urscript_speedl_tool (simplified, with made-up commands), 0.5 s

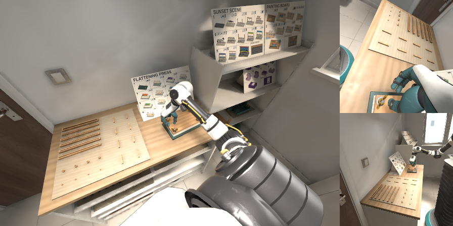R 7 584 475, 21 98 -5, -97 21 -9, 19, tips 15 30 125, 23 64 125, 7 64 125, -10 40 66, -22 39 60. Base. Head -40 46. Camera 707, 0 72 69, 100 0 0

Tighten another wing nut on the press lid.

speedl(in_tool([0.003, -0.012, 0.033, -0.25, -0.27, -1.44]), a=5)
rq_move(205)
set_thumb([0.000, 0.000, 0.000])
set_index([0.000, 0.000, 0.000])
set_middle([0.000, 0.000, 0.000])
set_ring([0.000, 0.000, 0.000])
set_little([0.000, 0.000, 0.000])
set_base([0.000, 0.000, 0.000])
set_head([0.00, 0.00])
